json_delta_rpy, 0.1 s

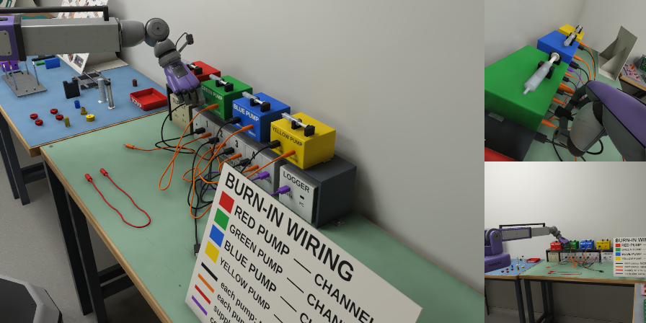R 832 47 958, 21 16 -96, 35 -93 -7, 0, tips 19 35 104, 19 60 104, 7 32 69, -8 28 63, -17 31 55. Base. Camera 730 -1240 1530, 15 85 -51, 98 -18 -1

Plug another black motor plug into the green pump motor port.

{"arm": {"position": {"x": 0.6, "y": 0.4, "z": 0.3}, "middle": {"middle_x": 0.0, "middle_y": -0.1, "middle_z": 1.5}}}
